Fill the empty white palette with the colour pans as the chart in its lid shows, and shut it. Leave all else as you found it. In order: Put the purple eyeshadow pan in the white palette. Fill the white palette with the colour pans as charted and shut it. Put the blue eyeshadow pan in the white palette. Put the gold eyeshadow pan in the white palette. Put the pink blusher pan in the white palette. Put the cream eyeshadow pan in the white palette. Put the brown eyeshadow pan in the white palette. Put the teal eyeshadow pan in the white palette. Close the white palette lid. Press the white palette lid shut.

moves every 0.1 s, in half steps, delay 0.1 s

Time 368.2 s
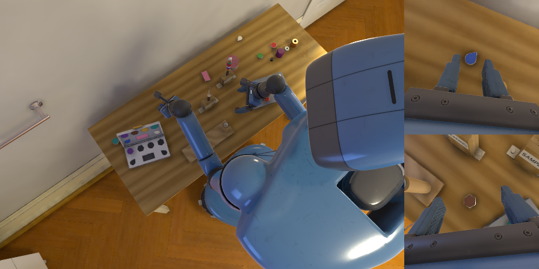C574 R544805379450587506512500599094e628788328 L457815378458582539568500573039e520790289

L485532515
L489530513
L492520508
L494510504
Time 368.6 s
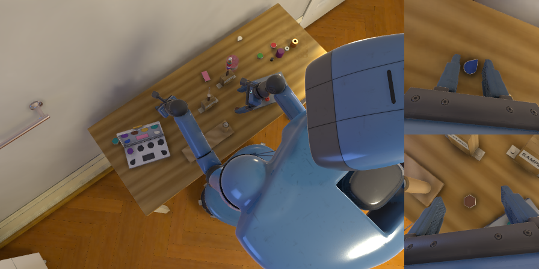C574 R544805379451587506512500599094e628788328 L454822381458582539568500573039e518789290

L496504502
hold
hold
L500498500500500500477
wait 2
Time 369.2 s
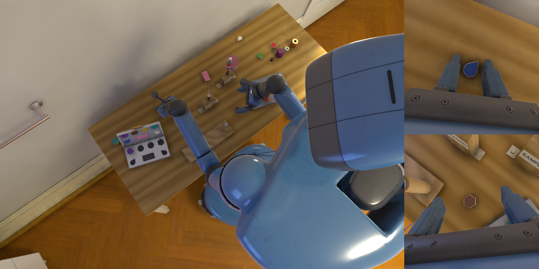C574 R544805379451587506512500599094e628788328 L453823381458582539568500573039e518789291

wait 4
L502500500500500500490
hold
hold
hold
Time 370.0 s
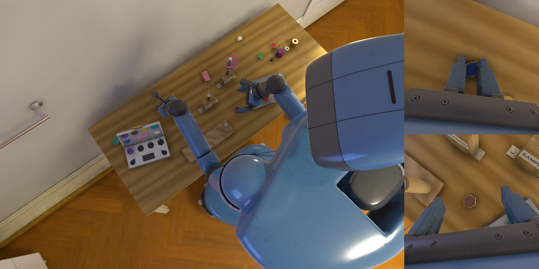C574 R544805379451587506512500599094e628788328 L453823381458582539568500573023e518789291

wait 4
L500502498
hold
hold
L504494496
L511484487502498498500
L531470467510484492500
L550464444517468481500
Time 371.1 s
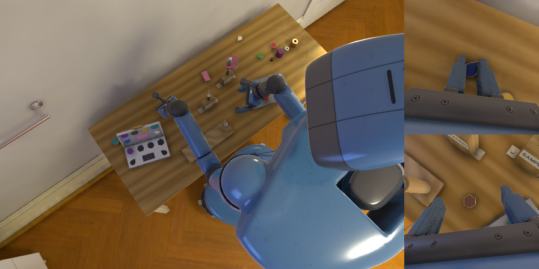C574 R544805379451587506512500599094e628788328 L454821380458582539568499574023e518789290

L553464430529448471500
L547468422536432460500
L533474424540424454500
L519480429540422454500
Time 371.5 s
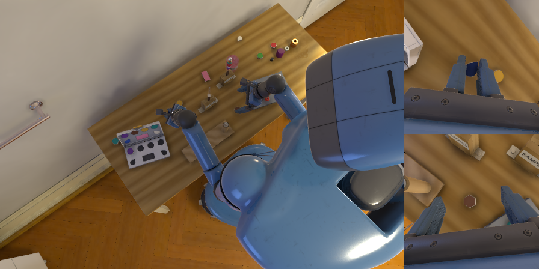C574 R544805379450587506512500599094e628788328 L465813365461582541533471590023e526792276

L509482436538422452500
L501484440538422452500
L492488444536420452500
L486490449534422450500
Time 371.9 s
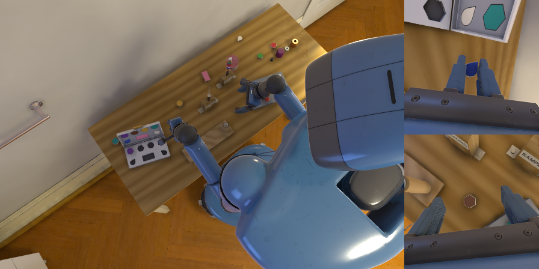C574 R544805379450587506512500599094e628788328 L467809351465583544465445576023e533791267

L482490453534422450500
L480492457534420450500
L478494461532422449500
L474494463530422449500
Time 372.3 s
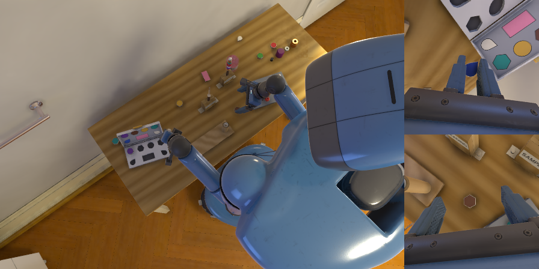C574 R544805379450587506512500599094e628788328 L464807340470583547413456522023e537791265

L472496465528422449500
L471498467528422447500
L469498469528422447500
L469498471526420447500
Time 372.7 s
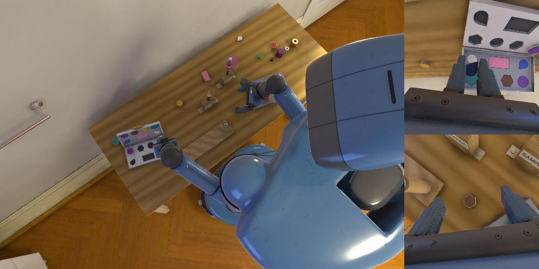C574 R544805379450587506512500599094e628788328 L458806332475583549409496460023e536791268

L469498471524420445500
L467500473524422445500
L465502476522422445500
L465502476521422443500
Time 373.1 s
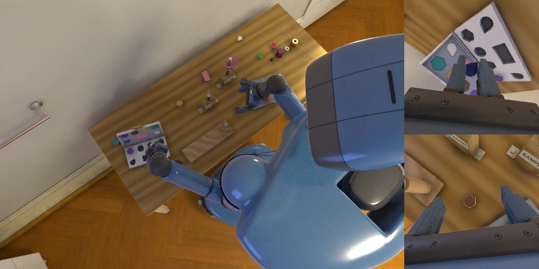C574 R544805379450587506512500599094e628788328 L450806326480583551455539419023e530792271

L465502478519422443500
L463504478517420443500
L461506480517420443500
L461508480515422443500
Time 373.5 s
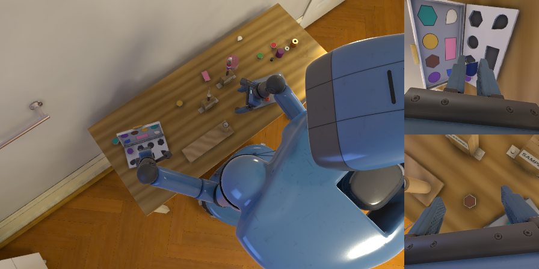C574 R544805379450587506512500599094e628788328 L442807320485583553528555422023e522791273

L459508480515422441500
L457512482513422441500
L455518484511422441500
L453524486511426443500
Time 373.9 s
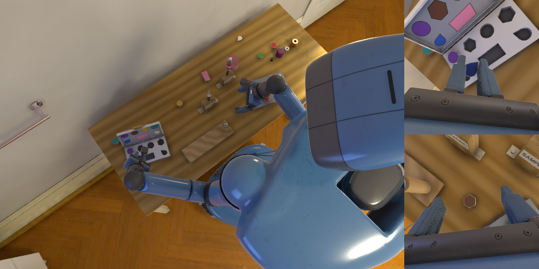C574 R544805379450587506512500599094e628788328 L433809316490583555586535464023e513790274

L462530490508442454500
L472534497505460468500
L484528501503478486500
L494518502
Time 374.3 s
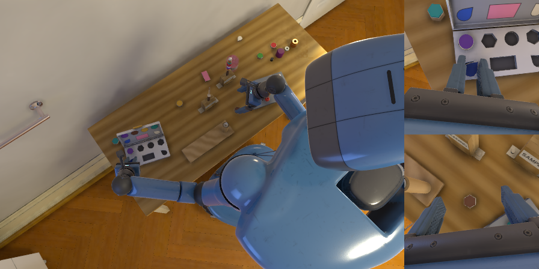C574 R544805379451587506512500599094e628788328 L424816314494582557600502508023e505788274

L500508502
L502502500498500500500
hold
hold
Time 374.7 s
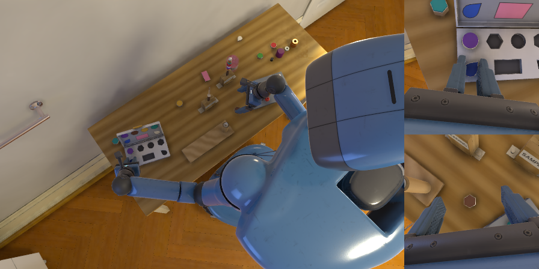C574 R544805379450587506512500599094e628788328 L424818314493582557599500511023e505788274

L500500500
L500502500
L500504500
L500506500
L500506500
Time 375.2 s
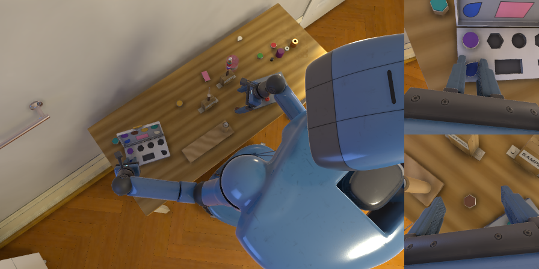C574 R544805379451587506512500599094e628788328 L424819314493582557599500511023e505788274

L500504500
hold
hold
hold
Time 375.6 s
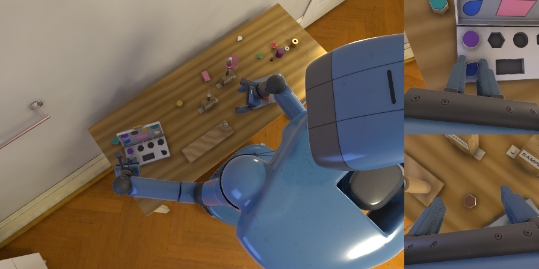C574 R544805379451587506512500599094e628788328 L424820314493582557599500511023e505789274

L500502500
L500504500502500500510
L502504500502500500507
hold
hold
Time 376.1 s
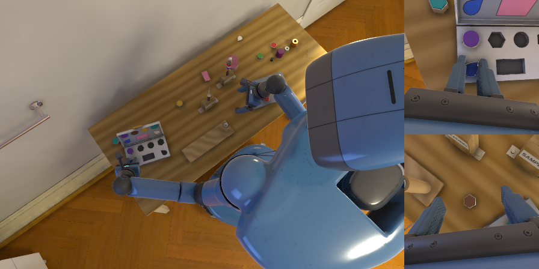C574 R544805379451587506512500599094e628788328 L424821314493582557599500511023e506789274

L500500500
hold
hold
hold
L502488498
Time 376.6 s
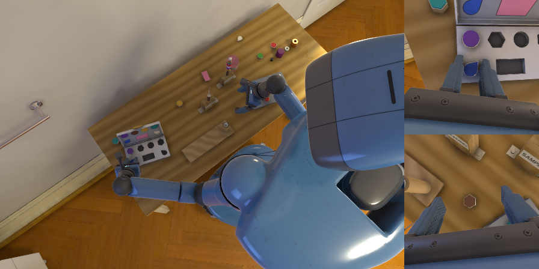C574 R544805379451587506512500599094e628788328 L424821314493582557599500511030e506789274

L508476496500500500515
L528462499
L550454506
L569458517
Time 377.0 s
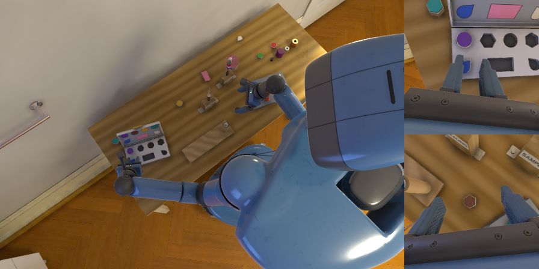C574 R544805379451587506512500599094e628788328 L428814314493582557599500512030e507789274

L581470528
L586478538
L584484544500500498500
L580490552
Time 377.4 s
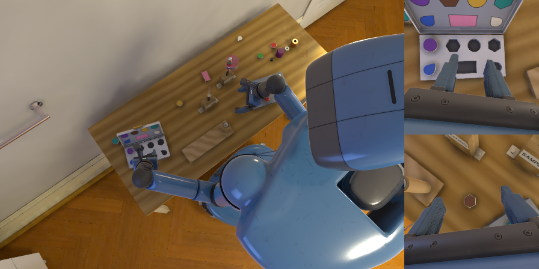C574 R544805379451587506512500599094e628788328 L446808321493582557599500512045e520791273

L577496559
L573498565500500500500
L567498569
L559502575
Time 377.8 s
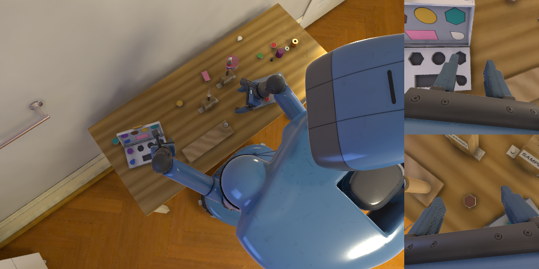C574 R544805379451587506512500599094e628788328 L463807335493582556599500512045e532792271

L550504582502498500500
L540506586
L530508591
L520510593
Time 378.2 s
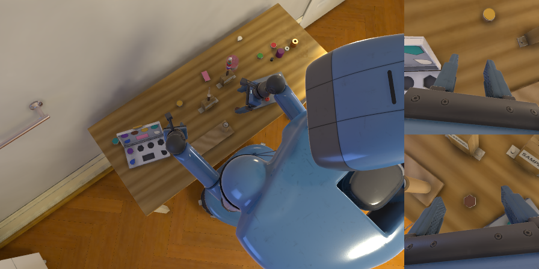C574 R544805379451587506512500599094e628788328 L474808353492582557599500513045e532792269

L512510596
L506512592
L500514580
L498512554
